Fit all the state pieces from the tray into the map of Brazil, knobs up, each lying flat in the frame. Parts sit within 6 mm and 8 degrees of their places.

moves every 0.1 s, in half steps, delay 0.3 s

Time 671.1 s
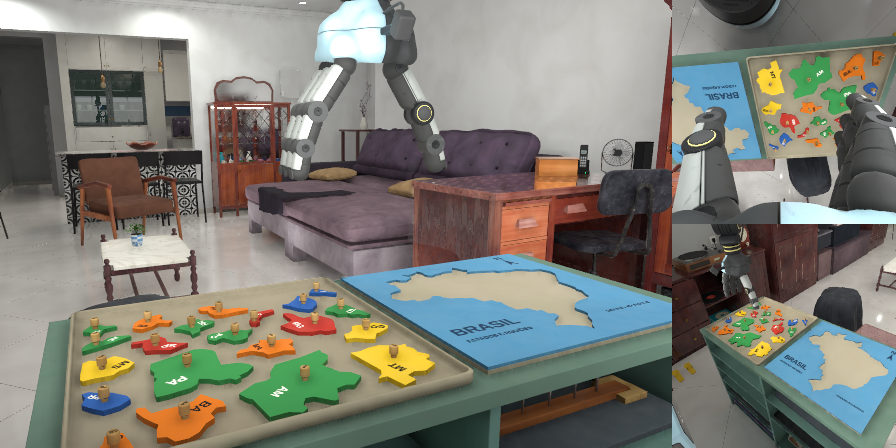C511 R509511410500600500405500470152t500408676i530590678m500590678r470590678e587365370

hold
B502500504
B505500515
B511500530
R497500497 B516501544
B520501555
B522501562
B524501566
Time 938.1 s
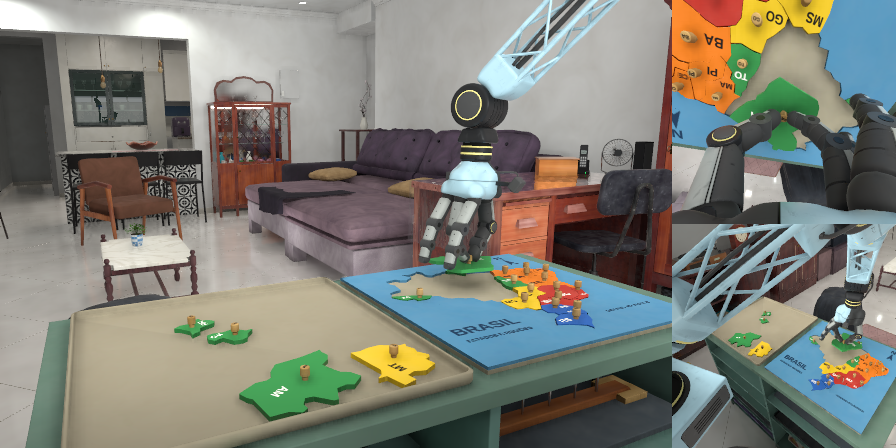C511 R566564502495600496424494436006t500484675i530594677m500514678r470594677e628419440

hold
R498498499501500498500
hold
R500502500500500500500
R500514500501498503500
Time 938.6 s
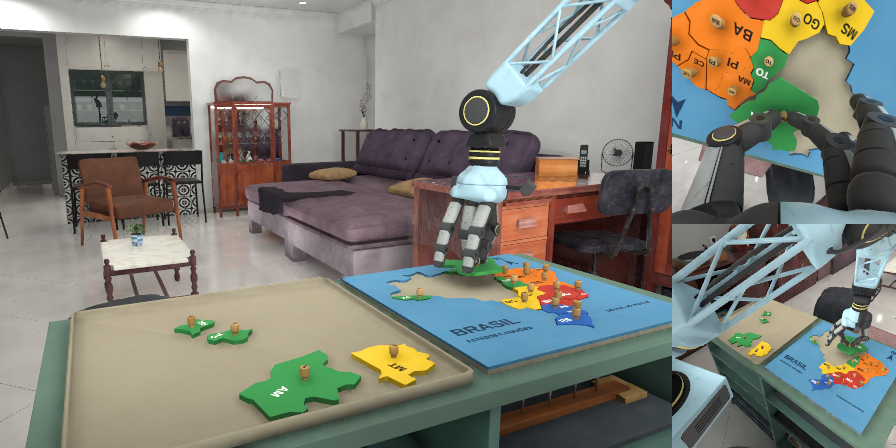C511 R570566505496600496433494426006t500484675i530594677m500514678r470594677e633424441

R500528500501496504500
R501530498
R503524499
R500512500
R499506502
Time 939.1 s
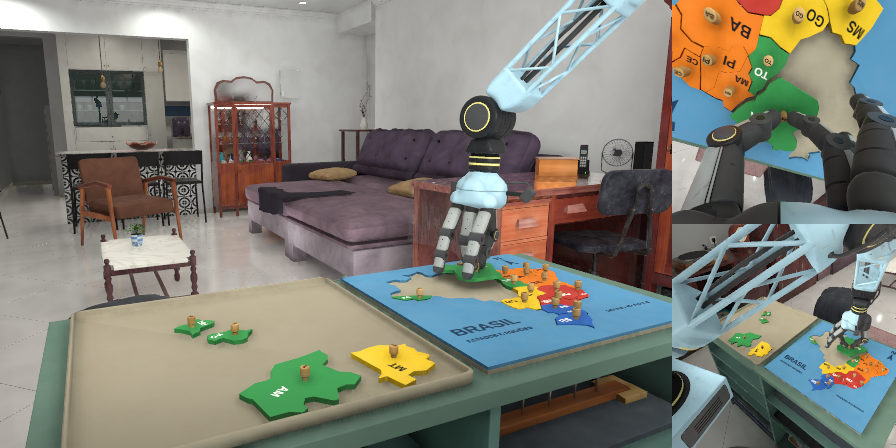C511 R570570505494600496435493425006t500484675i530594677m500514678r470594677e633426442

R501504504
R503504505500498500500
hold
hold
hold
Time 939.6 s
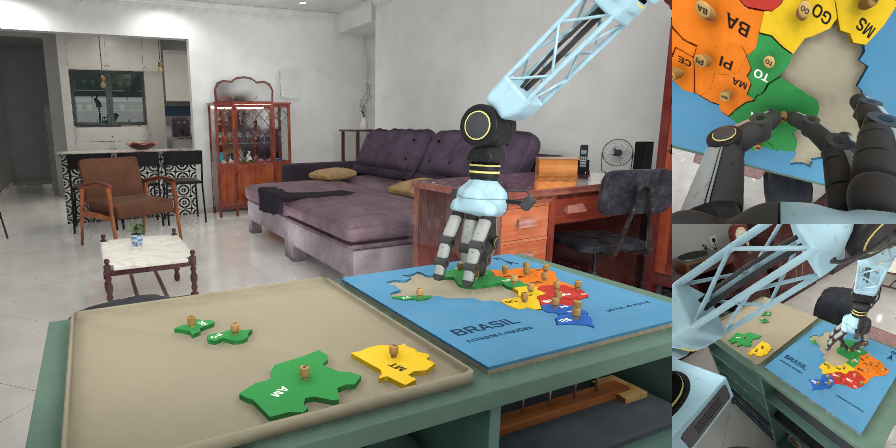C511 R570573506494600496435493424006t500484675i530594677m500514678r470594677e633428444

Rt500505498m500492497
Rt500501500m500499500
Rt500499500m500501500
Rt500499500
Rt500499500m500500499
Rt500499500m500501500
Rt500495500i500502499m500505500r500502499
Rt500493500i500516491m500506500r500515492
Rt500495500i500523487m500504500r500520489
Ri500523486r500522486
R500492500i500514489r500516489
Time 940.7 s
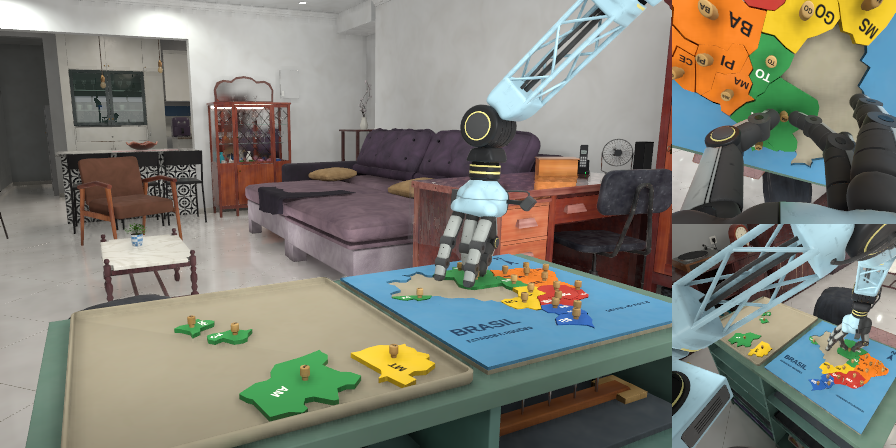C511 R571573506494600496435493424012t500481676i530594677m500517678r470594676e633429444

R500476500t500499500i500508493r500511491
R495464496500502500500i500506495
R487462494500506500500r500503497e500476487
R469468486500510500500t500501500r500502498e486476491
R443480474500514500500e464476495
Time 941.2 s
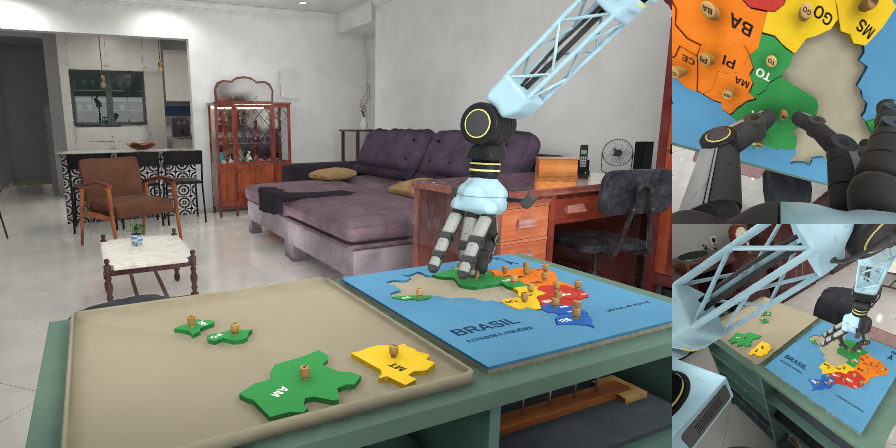C511 R570571506494600496435493424021t500477676i530620660m500521678r470621660e634427443

R420488462500516500500e444478497
R405496454501518498500e433482500
R404498453501518498500e429484501
R402500453500516500500e425484498
R401500454500516500500e425488498
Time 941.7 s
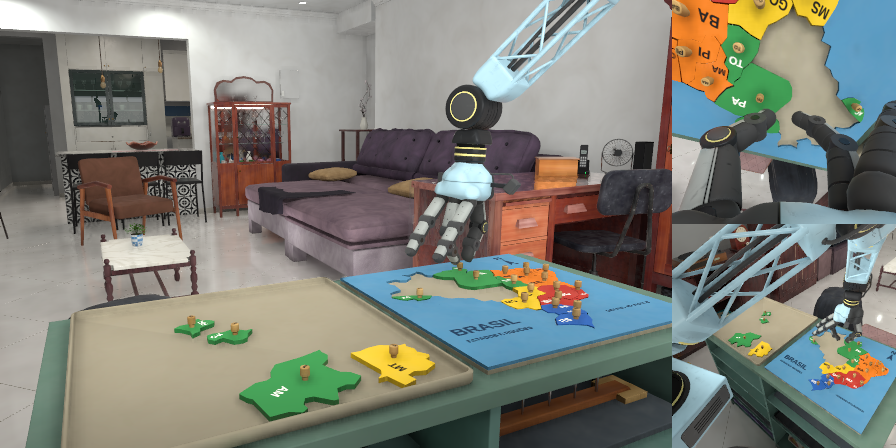C511 R559564501494600497428493431020t500477676i530625657m500521678r470624657e627421441

R401500454500516500500e426492496
R404500453500516500500e425492493
R404500453500516500500
R402498453499516502500
R402498453499516502500
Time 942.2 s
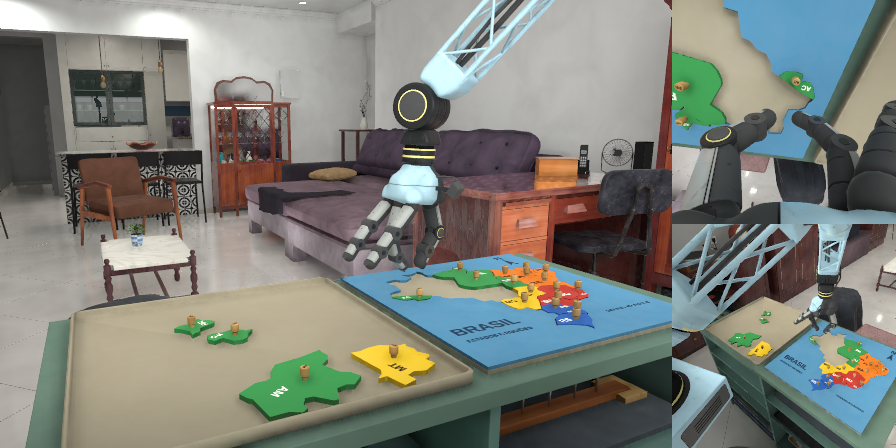C511 R530564487495600498417494445020t500477676i530625657m500521678r470624657e602417440

R404498453500516500500
R401500454500518500500
R399500454500518500500
R404500453498516499500
R402498453500516500500e430514482
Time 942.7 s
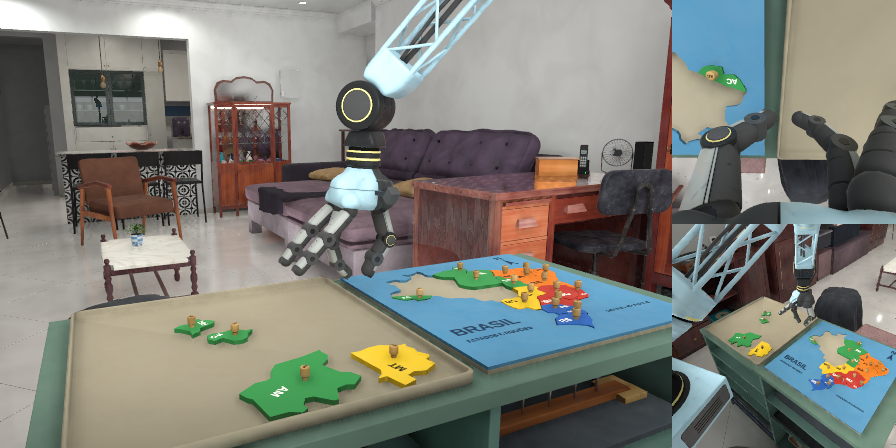C511 R504564474494600498409494459020t500477676i530625657m500521678r470624657e581416436

R404500453500516500500e431514480
R401500454500516500500e426514477
R402500453500516500500e425516472
R404502453500516500500e427518471
R403504455501516503500e427522471
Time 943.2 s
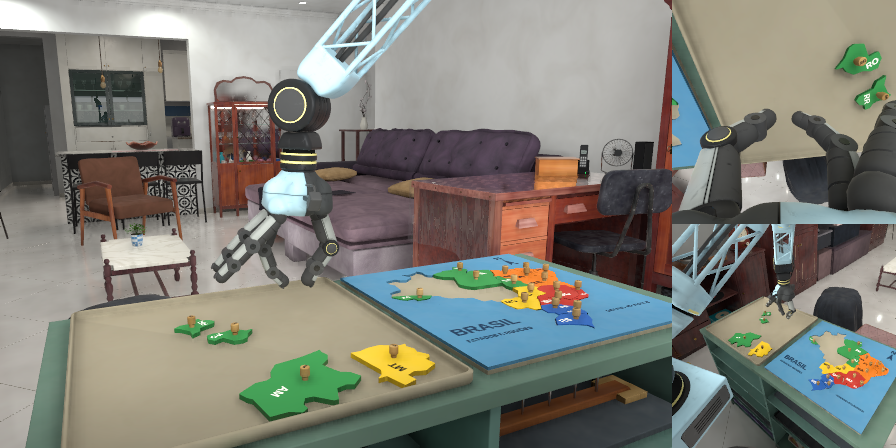C511 R480564463495600499404495472020t500477676i530625657m500521678r470624657e564419432

R407508456501516503500e431526472
R418514460500516500500
R436512470500514500500
R456512480499512502500
R474508488499508502500
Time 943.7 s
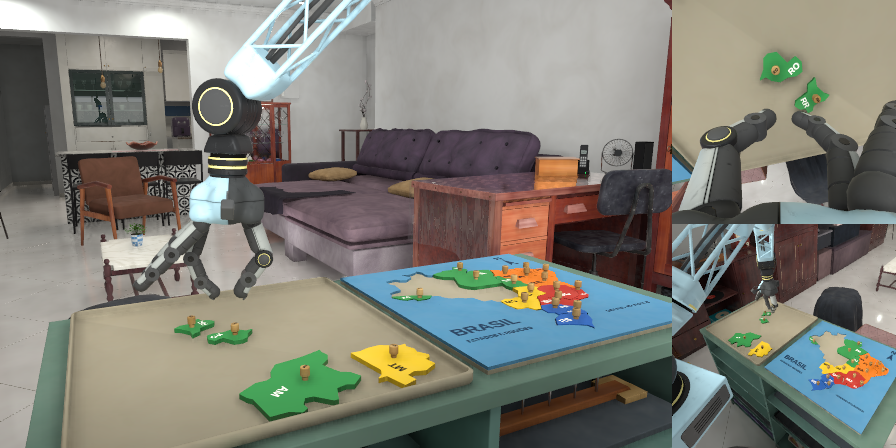C511 R454565451495600499401495488020t500477676i530625657m500521678r470624657e544424424

hold
hold
hold
hold
R499512502
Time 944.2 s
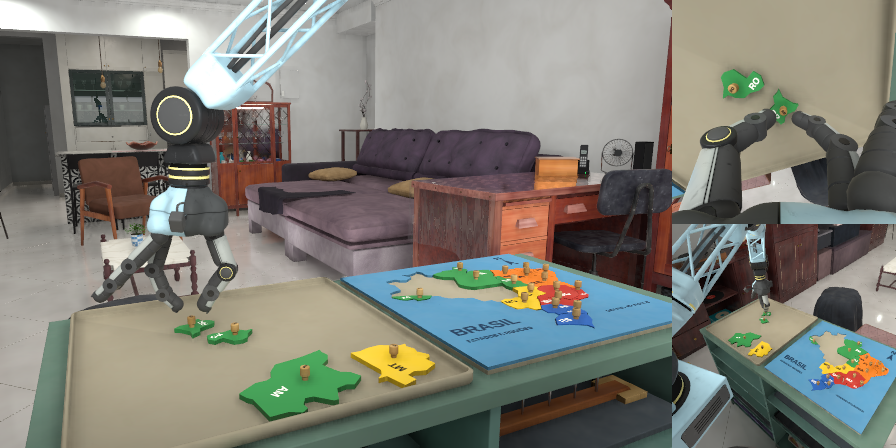C511 R443567446495600499400495497020t500477676i530625657m500521678r470624657e536429420

R499524502
R500528500
R500522500
R500510500
hold
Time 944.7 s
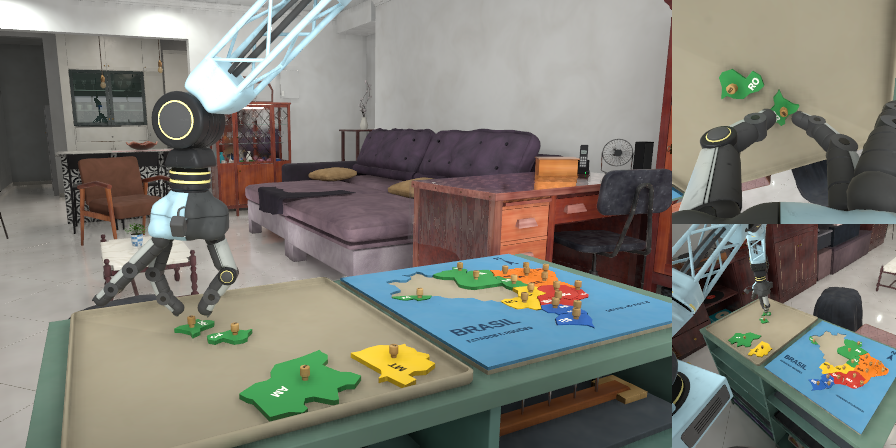C511 R443571446495600499400495497020t500477676i530625657m500521678r470624657e535432421

hold
Rt500502500m500498500
Rt500505500m500495500
Rm500495500
Rt500505500m500495500
Rt500502500m500498500
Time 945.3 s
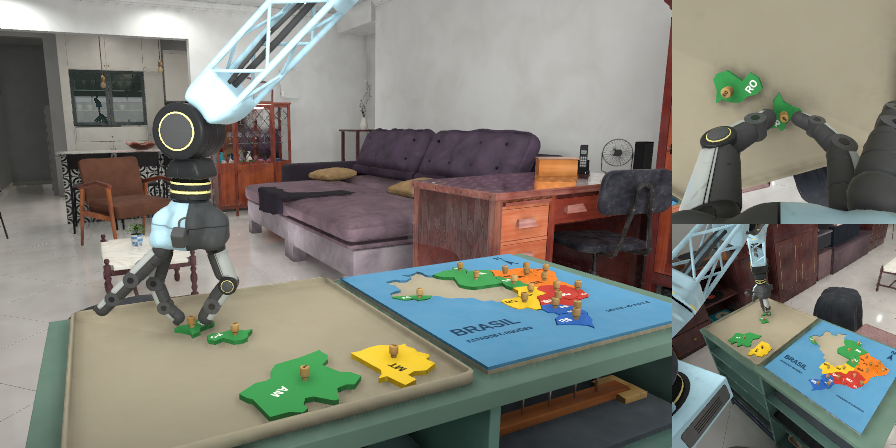C511 R443573446495600499400494497020t500478676i530625657m500521678r470624657e534432421

Rt500503499i500499501m500494498r500499501
Rt500507497i500496503m500488495r500495505
Rt500511495i500492507m500482492r500493506
R502498501i500492506m500484493r500493506
R500484500t500511496i500492506r500492506
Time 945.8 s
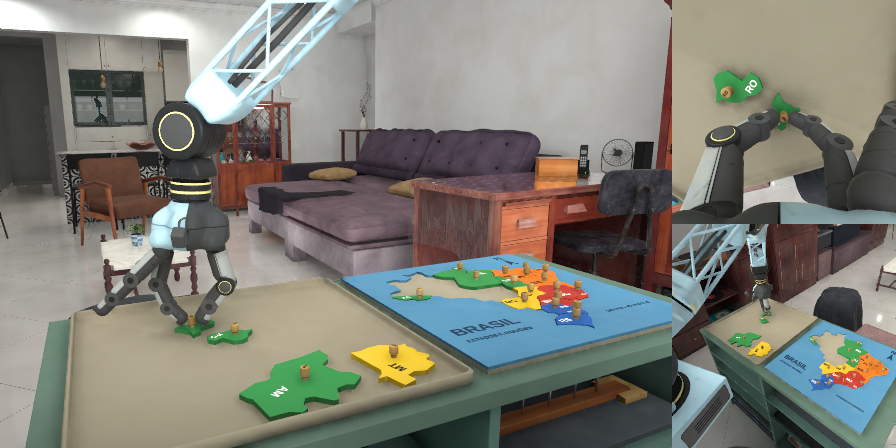C511 R443573446495600499400494497009t500483676i530624658m500515678r470624657e534432421

R502468501500502500500i500492506r500492506
R507458504500508500500i500492505r500492506
R515458511500516500500i500492505r500492505
R534466525500526500500i500492505r500492505
R554476536500534500500i500492505r500494504
